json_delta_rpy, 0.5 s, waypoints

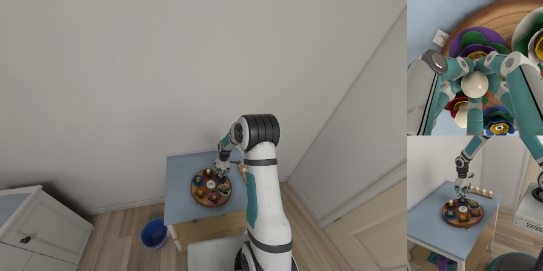R 572 -20 81, 0 0 -100, -39 92 0, 14, tips 0 -15 145, 14 -5 145, 9 12 145, -9 12 145, -15 -5 145. Base. Camera 28 176 873, 77 -10 -63, -13 -99 0

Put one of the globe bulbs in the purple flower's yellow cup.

{"arm": {"position": {"x": -4.3, "y": 4.0, "z": -6.3}, "rotation": {"roll": 0.0, "pitch": 0.1, "yaw": 0.6}, "grip": 0.00, "thumb": {"thumb_x": 0.0, "thumb_y": 3.5, "thumb_z": -1.3}, "index": {"index_x": -6.6, "index_y": 2.4, "index_z": -4.0}, "middle": {"middle_x": -4.1, "middle_y": -5.6, "middle_z": -3.8}, "ring": {"ring_x": 4.2, "ring_y": -5.5, "ring_z": -3.6}, "little": {"little_x": 7.2, "little_y": 2.6, "little_z": -4.0}}}
